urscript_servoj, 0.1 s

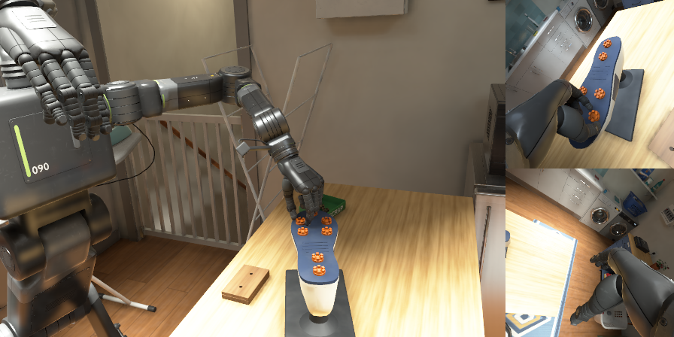R joints 116 37 -71 96 -97 103 -123, 441 -153 1359, 0 0 -100, 100 0 0, 96, tips 15 -12 123, 21 106 124, 4 106 125, -13 107 122, -28 104 102. L joints 91 72 -102 110 66 -48 35, 458 326 1017, 1 0 -100, -98 21 -1, 14, tips 16 -26 124, 15 -68 125, 7 -43 74, -10 -40 66, -21 -39 60. Torso joints 381. Base. Camera 949 -421 1480, -60 72 -35, 78 62 -6
servoj([2.0214, 0.6389, -1.2398, 1.6676, -1.7001, 1.8041, -2.1527]) # right
rq_move(0) # right
set_thumb([0.015, -0.012, 0.123]) # right
set_index([0.021, 0.106, 0.124]) # right
set_middle([0.004, 0.106, 0.125]) # right
set_ring([-0.013, 0.107, 0.122]) # right
set_little([-0.028, 0.104, 0.102]) # right
servoj([1.5866, 1.2626, -1.7752, 1.9169, 1.1576, -0.8318, 0.6075]) # left
rq_move(218) # left
set_thumb([0.016, -0.026, 0.124]) # left
set_index([0.015, -0.068, 0.125]) # left
set_middle([0.007, -0.043, 0.074]) # left
set_ring([-0.010, -0.040, 0.066]) # left
set_little([-0.021, -0.039, 0.060]) # left
set_torso([0.381])
set_base([0.000, 0.000, 0.0000])

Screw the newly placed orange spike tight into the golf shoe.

servoj([2.0216, 0.6372, -1.2401, 1.6654, -1.7006, 1.8041, -2.1534]) # right
servoj([1.5791, 1.2617, -1.7804, 1.9146, 1.1482, -0.8253, 0.6123]) # left
rq_move(255) # left
set_thumb([0.015, -0.031, 0.124]) # left
set_index([0.015, -0.063, 0.125]) # left
set_ring([-0.010, -0.040, 0.065]) # left
set_base([0.000, 0.000, -0.0001])
